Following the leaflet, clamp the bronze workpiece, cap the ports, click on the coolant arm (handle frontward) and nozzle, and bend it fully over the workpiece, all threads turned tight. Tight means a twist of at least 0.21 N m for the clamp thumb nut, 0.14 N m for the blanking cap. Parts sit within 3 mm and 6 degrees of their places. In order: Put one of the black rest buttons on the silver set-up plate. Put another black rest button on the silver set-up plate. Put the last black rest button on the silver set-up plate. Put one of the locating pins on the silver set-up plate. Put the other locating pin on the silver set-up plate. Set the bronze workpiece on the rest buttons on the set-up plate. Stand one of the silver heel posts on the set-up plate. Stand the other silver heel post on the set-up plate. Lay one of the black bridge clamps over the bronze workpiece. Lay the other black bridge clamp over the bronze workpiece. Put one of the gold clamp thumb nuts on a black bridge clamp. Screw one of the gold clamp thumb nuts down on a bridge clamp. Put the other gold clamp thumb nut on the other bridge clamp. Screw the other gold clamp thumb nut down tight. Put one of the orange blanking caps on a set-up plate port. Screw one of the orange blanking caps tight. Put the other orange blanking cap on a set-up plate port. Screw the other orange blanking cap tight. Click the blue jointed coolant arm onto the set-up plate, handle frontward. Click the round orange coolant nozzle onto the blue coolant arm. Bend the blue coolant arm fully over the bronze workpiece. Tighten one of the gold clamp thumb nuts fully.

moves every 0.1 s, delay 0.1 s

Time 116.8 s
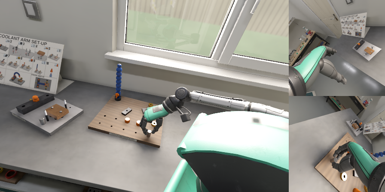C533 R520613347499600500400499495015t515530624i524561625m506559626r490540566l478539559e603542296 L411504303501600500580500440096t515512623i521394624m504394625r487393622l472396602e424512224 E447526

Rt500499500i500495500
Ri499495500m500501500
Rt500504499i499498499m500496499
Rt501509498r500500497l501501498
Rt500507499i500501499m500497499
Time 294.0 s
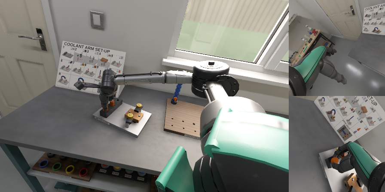C533 R465608374500600499475501597017t515527624i524558625m506561625r490543556l478542551e553538336 L411504303501600500580500440096t515512623i521394624m504394625r487393622l472396602e424512225 E447526

R501498501500519499500
R500499501500519499500
R500499500500518499500
R501498500500518499500e481496502
R501498500500518499500
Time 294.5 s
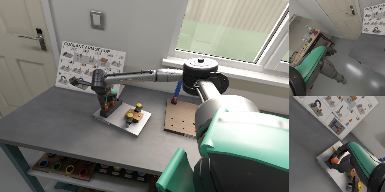C533 R465608375500600499507501600017t514527624i524558625m506561625r490543556l478542551e545538338 L411504303501600500580500440096t515512623i521394624m504394625r487393622l472396602e424512225 E447526

R501499500500519500500
R501499500500519500500
R501499500500518500500
R500499500500518499500
R500499500500518499500
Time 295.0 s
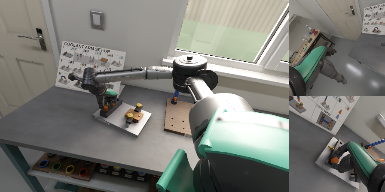C533 R465608375500600499538501592017t514527624i524558625m506561625r490543556l478542551e537537338 L411504303501600500580500440096t515512623i521394624m504394625r487393622l472396602e424512225 E447526

R500499499500518500500e484497499
R501499499500518500500
R501499499500518500500
R500499499499518500500
R500499499499518500500
